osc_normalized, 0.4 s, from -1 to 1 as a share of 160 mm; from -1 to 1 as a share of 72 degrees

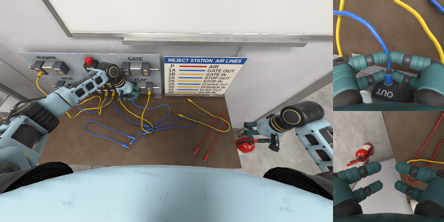R 288 -386 131, 0 0 -100, 29 96 0, 20, tips 19 -18 109, 19 18 109, -19 18 109, -19 -18 109. L 521 199 71, 1 -27 -96, -2 96 -27, 0, tips 19 7 108, 19 -7 107, -19 -11 107, -19 12 107. Base. Head 1 62. Camera 117 1 675, 47 1 -88, 2 -100 0

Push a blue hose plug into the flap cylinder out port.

[-0.002, 0.000, 0.001, 0.000, 0.000, 0.000, 0.64, 0.000, 0.000, 0.000, 0.000, 0.000, 0.000, 0.000, 0.000, 0.000, 0.000, 0.000, 0.000, -0.003, -0.002, 0.000, 0.000, 0.000, 0.000, 0.61, 0.000, 0.131, 0.058, 0.000, -0.156, 0.085, 0.000, -0.136, 0.084, 0.000, 0.132, 0.085, 0.000, 0.000, 0.000, 0.000, 0.000]
